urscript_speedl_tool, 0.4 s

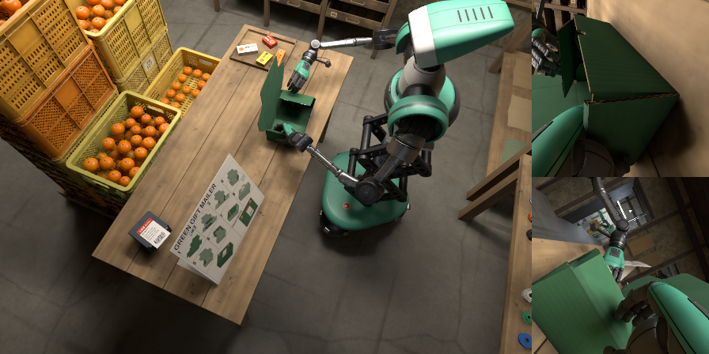R 152 1311 1156, -51 77 -37, -7 -47 -88, 39, tips 15 19 124, 20 70 124, 4 75 126, -12 75 122, -28 77 110. L 70 1376 911, -69 71 13, -22 -4 -97, 8, tips 16 -38 122, 21 -61 125, 4 -61 124, -12 -61 121, -28 -61 109. Base. Camera 1409, 1 89 46, 100 -1 0

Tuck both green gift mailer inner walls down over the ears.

speedl(in_tool([0.030, -0.003, 0.044, 0.63, -0.18, -0.08]), a=5) # right
rq_move(184) # right
set_thumb([0.001, 0.021, -0.003]) # right
set_index([0.002, -0.015, -0.001]) # right
set_middle([0.000, -0.008, -0.001]) # right
set_ring([0.000, -0.013, 0.000]) # right
set_little([0.000, -0.013, 0.000]) # right
speedl(in_tool([0.000, 0.000, 0.000, 0.00, 0.00, 0.00]), a=5) # left
rq_move(255) # left
set_thumb([0.000, 0.000, 0.000]) # left
set_index([0.000, 0.000, 0.000]) # left
set_middle([0.000, 0.000, 0.000]) # left
set_ring([0.000, 0.000, 0.000]) # left
set_little([0.000, 0.000, 0.000]) # left
set_base([0.000, 0.000, 0.000])
